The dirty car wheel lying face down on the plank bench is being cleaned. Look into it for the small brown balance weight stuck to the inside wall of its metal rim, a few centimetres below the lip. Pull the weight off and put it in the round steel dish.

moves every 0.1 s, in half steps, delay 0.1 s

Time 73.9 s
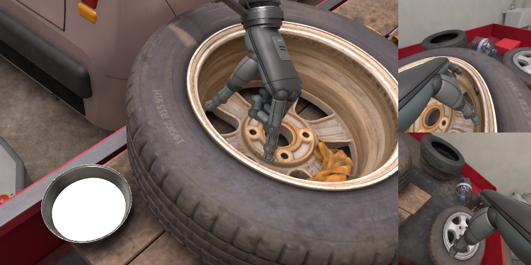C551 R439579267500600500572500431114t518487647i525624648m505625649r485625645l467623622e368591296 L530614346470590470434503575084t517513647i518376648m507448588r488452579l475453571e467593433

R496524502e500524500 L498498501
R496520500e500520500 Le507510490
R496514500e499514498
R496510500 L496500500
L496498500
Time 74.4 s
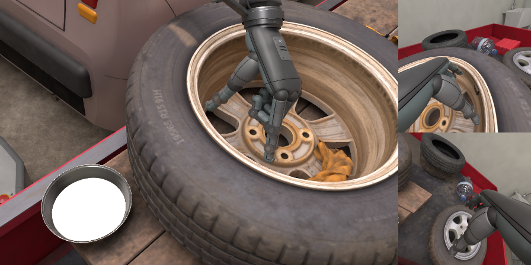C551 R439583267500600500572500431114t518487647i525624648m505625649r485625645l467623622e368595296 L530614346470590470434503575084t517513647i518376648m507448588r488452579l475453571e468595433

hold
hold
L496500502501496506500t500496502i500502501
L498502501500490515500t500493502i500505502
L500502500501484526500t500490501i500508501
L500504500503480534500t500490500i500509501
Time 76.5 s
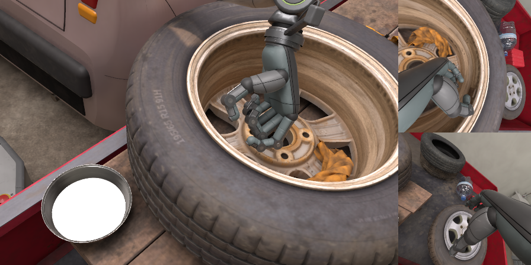C551 R439584267500600500572500431114t518487647i525624648m505625649r485625645l467623622e368595296 L530617346428540444437429531022t519473628i520417630m507448588r488452579l475453571e472583419

Lt500499500i500499500m500500501r500500499l500501500
Lm500500501l500500501
Lm500500501r500500501l500500501
L494496501
hold
hold
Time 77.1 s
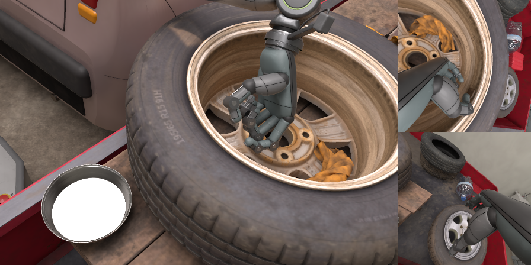C551 R439584267500600500572500431114t518487647i525624648m505625649r485625645l467623622e368595296 L530617345428535440441424527021t520471628i520417630m507448589r488452579l474454571e473582418

L491500500501490513500
L488502499502482528500i500501500
L485506496504478538500
L484506494503478540500
L481506491504480538500
L480504490505482535500
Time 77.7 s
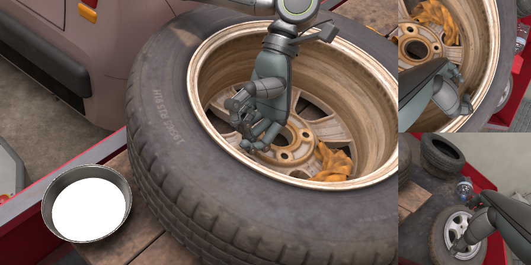C551 R439584267500600500572500431114t518487647i525624648m505625649r485625645l467623622e368595296 L528618344430520432456412519021t520471628i520417630m507448589r488452579l474454571e473582417

L480502490504488529500
L481500491502492523500
L484498494501494513500
hold
hold
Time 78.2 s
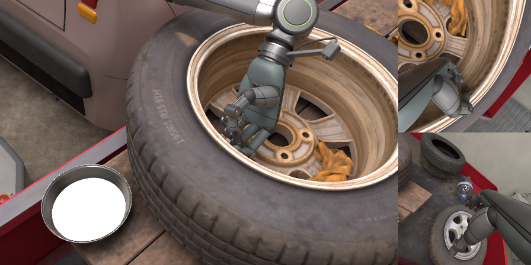C551 R439584267500600500572500431114t518487647i525624648m505625649r485625645l467623622e368595296 L526619342433510427472405514021t520471628i520417630m507448589r488452579l474454571e472581415

L492496502500500500500
hold
hold
hold
L485496496
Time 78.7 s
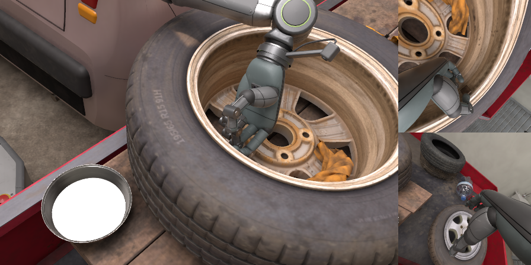C551 R439584267500600500572500431114t518487647i525624648m505625649r485625645l467623622e368595296 L526619342433509426472405514021t520471628i520417630m507448589r488452579l474454571e472581415

L478498490
L474498488
L477496489
hold
hold
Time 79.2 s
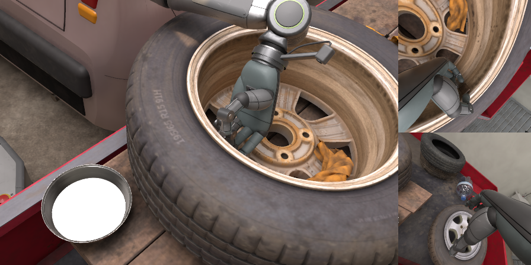C551 R439584267500600500572500431114t518487647i525624648m505625649r485625645l467623622e368595296 L523619340433510426472405513021t520471628i520417630m507448589r488452579l474454571e471586417

L490498498
Lt500501501
hold
R497498499 Lt500501502
Lt500498501i500504500
L489498496t500496501i501505500
L489498494i501505500
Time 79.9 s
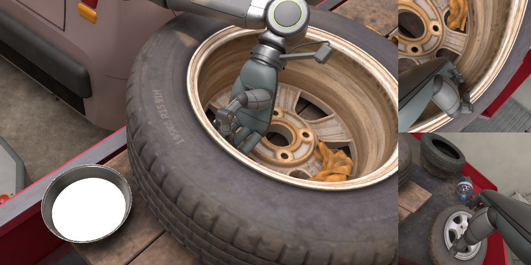C551 R439584267500600500572500431114t518487647i525624648m505625649r485625645l467623622e368595296 L523619340433509426472405514019t521471627i520418630m507448589r488452579l474454571e471587417

R496498500 Lt500497501i501505500
Li499500500
Lt500498501i500499499
Lt500497501
Lt500497501
Lt500497501
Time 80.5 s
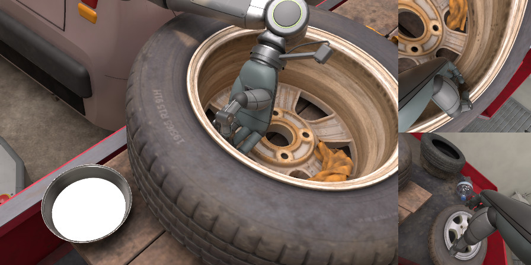C551 R439584267500600500572500431114t518487647i525624648m505625649r485625645l467623622e368595296 L523619340433509427472405514012t521465627i521421629m507448588r488452579l474454571e471587418

hold
Lt500499500i500503499
Lt500492497i501510496m500500497r500500497l501499497
Lt502485494i503516493m500500496r500500496
Lt502482493i504517492m500500496l501499497
Li504518492m500500496r500500497l501500497
L492502493t501481492m500500496r500500497l500500497
L493506490i502518491m500500496r500500497l500500497
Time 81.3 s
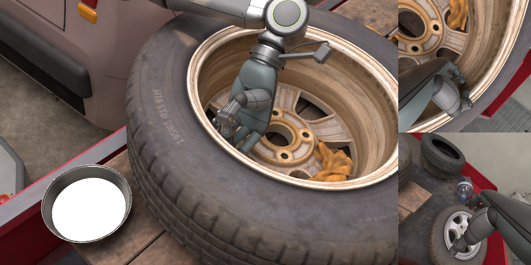C551 R439584267500600500572500431114t518487647i525624648m505625649r485625645l467623622e368595296 L522619340433509427472405513011t522464627i522422630m507448583r488452574l475453567e471587418

L493506490m500500496r500499497l500499497
Lm500500496r500499497l500499497
hold
Lm500499497r500499497l500499498
hold
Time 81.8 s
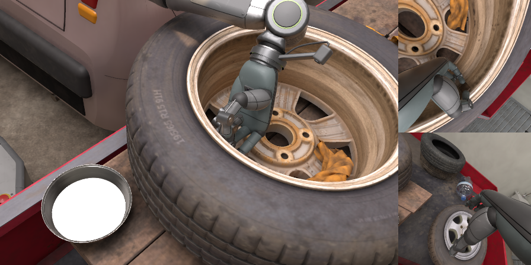C551 R439584267500600500572500431114t518487647i525624648m505625649r485625645l467623622e368595296 L523619340433509426472405513011t522465627i522424630m507448577r488451569l474452562e471586417

hold
L493510490m500499499r499498499l500499499
L495514489
hold
hold
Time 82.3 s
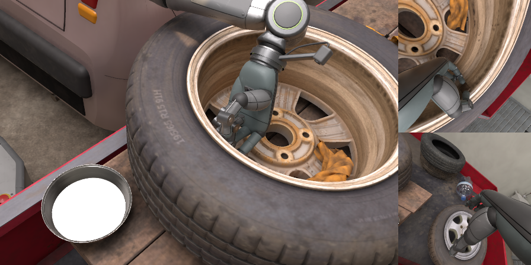C551 R439583267500600500572500431114t518487647i525624648m505625649r485625645l467623622e368595296 L523619340433509427472405514012t522466627i522424630m507446574r488449567l474450560e471585416

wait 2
L493512490
hold
L491506491
L490498492
L488490492
